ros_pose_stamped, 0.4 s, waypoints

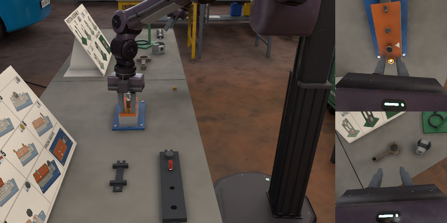R 464 -370 200, 51 -19 -84, -34 -94 0, 45. L 563 265 72, 0 1 -100, -100 7 0, 27. Base. Camera 369 1248 576, 5 -89 -46, -100 -6 0
right_pose: {position: {x: 0.4635, y: -0.3696, z: 0.1997}, orientation: {x: 0.944, y: -0.166, z: 0.280, w: 0.050}}
right_gripper: {position: 0.0447}
left_pose: {position: {x: 0.5630, y: 0.2654, z: 0.0724}, orientation: {x: -0.681, y: 0.733, z: 0.003, w: 0.001}}
left_gripper: {position: 0.0272}
base: {forward: 0.0000, left: 0.0000, turn_left: 0.000}

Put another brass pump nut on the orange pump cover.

right_pose: {position: {x: 0.4633, y: -0.3697, z: 0.1998}, orientation: {x: 0.944, y: -0.166, z: 0.280, w: 0.051}}
left_pose: {position: {x: 0.5635, y: 0.2649, z: 0.0877}, orientation: {x: -0.684, y: 0.730, z: 0.003, w: 0.001}}
